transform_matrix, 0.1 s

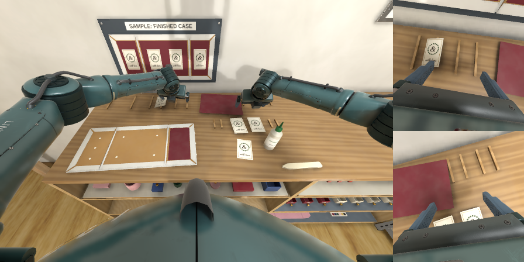R 656 -249 69, 55 -10 -83, -7 -99 8, 110. L 704 105 68, 59 4 -81, -6 -99 -9, 110. Base. Head 0 48. Camera 108 0 492, 67 0 -74, 0 -100 0
right matrix: 0.836 -0.066 0.545 0.656 -0.012 -0.995 -0.101 -0.249 0.549 0.078 -0.832 0.069; gripper: 0.110
left matrix: 0.804 -0.064 0.591 0.704 -0.106 -0.994 0.037 0.105 0.584 -0.092 -0.806 0.068; gripper: 0.110
base: 0.000 0.000 0.000
head: 0.001 0.837

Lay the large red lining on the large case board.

right matrix: 0.795 -0.088 0.600 0.682 -0.021 -0.993 -0.118 -0.289 0.606 0.081 -0.791 0.068
left matrix: 0.782 -0.078 0.619 0.721 -0.125 -0.992 0.033 0.067 0.611 -0.103 -0.785 0.069
head: -0.001 0.837
